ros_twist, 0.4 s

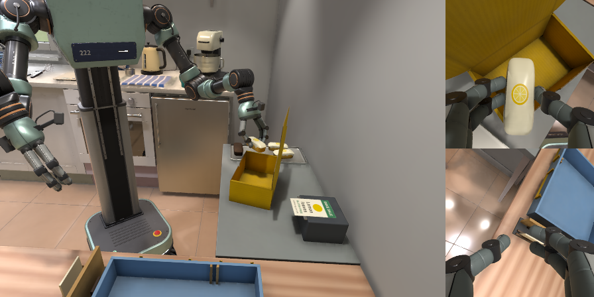R 638 -256 220, 40 33 -86, 92 -11 38, 23, tips 0 -21 145, 12 20 146, -12 20 146. L 618 350 152, 50 -4 -87, -7 -100 0, 31, tips 0 24 145, 12 -24 147, -12 -23 146. Base. Camera 1226 -259 562, -71 54 -46, 59 81 4

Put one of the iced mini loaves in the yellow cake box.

right_twist: {linear: {x: 0.000, y: -0.001, z: 0.000}, angular: {x: 0.00, y: 0.00, z: 0.00}}
right_gripper: {position: 0.023}
right_thumb: {thumb_x: 0.000, thumb_y: 0.000, thumb_z: 0.000}
right_index: {index_x: 0.000, index_y: 0.000, index_z: 0.000}
right_middle: {middle_x: 0.000, middle_y: 0.000, middle_z: 0.000}
left_twist: {linear: {x: 0.100, y: -0.088, z: -0.030}, angular: {x: -0.01, y: 0.01, z: 0.71}}
left_gripper: {position: 0.016}
left_thumb: {thumb_x: 0.000, thumb_y: 0.002, thumb_z: -0.002}
left_index: {index_x: 0.000, index_y: 0.000, index_z: 0.000}
left_middle: {middle_x: 0.000, middle_y: 0.000, middle_z: 0.000}
cmd_vel: {linear: {x: 0.000, y: 0.000}, angular: {z: 0.000}}
